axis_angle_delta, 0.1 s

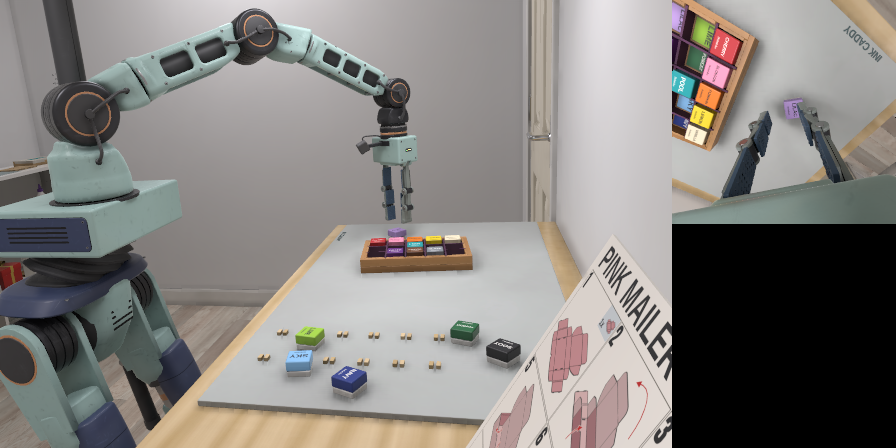R 491 477 81, 1 -1 -100, -77 63 -1, 44. Base. Camera 703 -858 401, -26 94 -24, 97 25 -8

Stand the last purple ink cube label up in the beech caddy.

position: -0.6 1.6 -1.2; rotation: 0.11 -0.02 -0.99 5.2
base: 0.0 0.0 0.0
